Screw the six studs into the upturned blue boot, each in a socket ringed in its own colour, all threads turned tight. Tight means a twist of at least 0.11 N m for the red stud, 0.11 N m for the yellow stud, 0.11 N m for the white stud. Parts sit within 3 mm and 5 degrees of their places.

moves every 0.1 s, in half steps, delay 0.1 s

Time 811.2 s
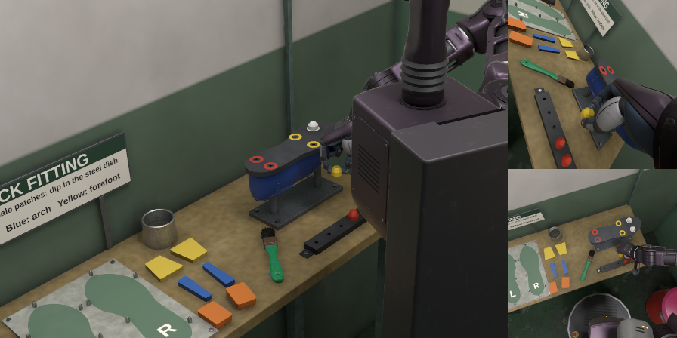C530 R530698595500600501402500519009t512524604i513553606m506538553r492534548l482535544e612624600

R456442572499468497500e478508509
R448466583498466499500e459538520
R448484588497466501500e446550523
R451496581499470502500e436552522
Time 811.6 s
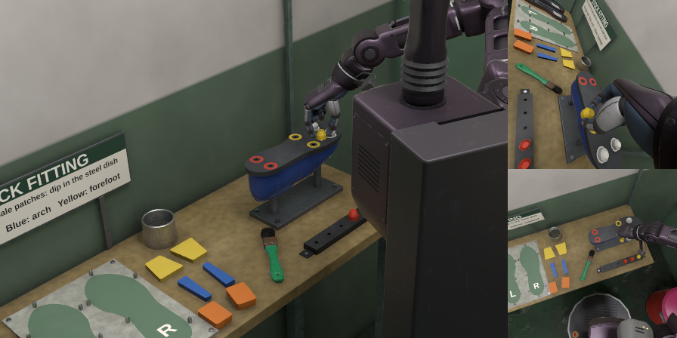C530 R521685612501600500400501494009t512524604i513553606m506538553r492534548l482535544e604625602

R456500570502474501500t503516496r500501499l500501499e437544515
R463502557502480501500e439534510
R471504546502484501500
R480508530502488501500
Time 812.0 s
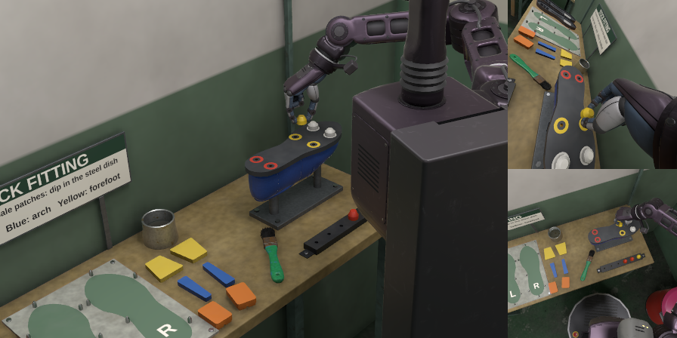C530 R513685625500600499403500478009t513524605i513553606m506538553r492535547l482535543e592633604

R489512517502492501500
hold
hold
R499500497
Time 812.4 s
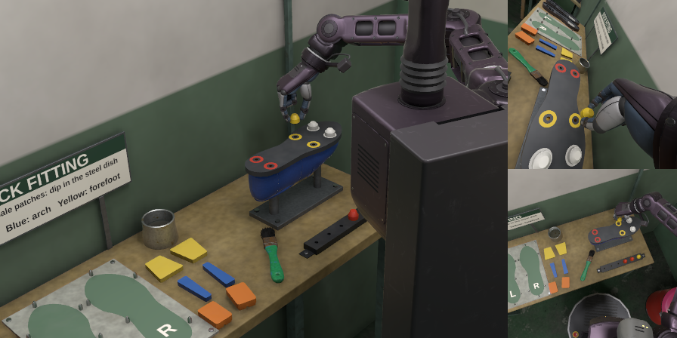C530 R511687629500600500404500473009t513524605i513553606m506538553r492535547l482536543e589635604

R499500497501500498500
hold
hold
R499506497500484500500
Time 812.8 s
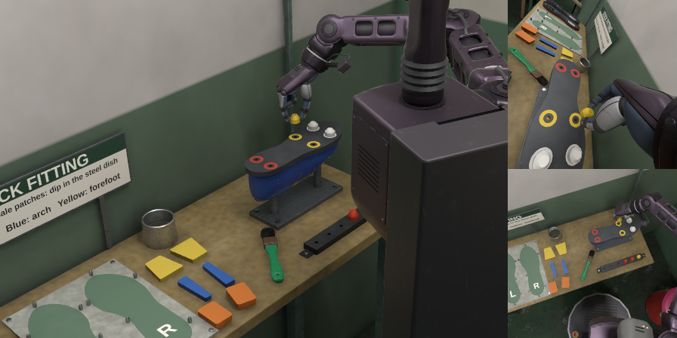C530 R511687629500600500404500473009t513524605i513553606m506538553r492535547l482536543e589635604

R499512497500468500500
R498522499500460500500
R498524499500460500500
R499524497500464500500
